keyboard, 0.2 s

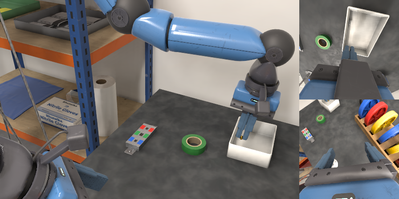R -62 391 325, 64 70 32, 47 -3 -88, 94. L 228 459 596, -11 99 5, 90 12 -41, 5. Camera 1330, 0 52 85, 100 0 0

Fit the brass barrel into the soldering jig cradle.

L> a12 r8 w5 k2 e1 l5 x5
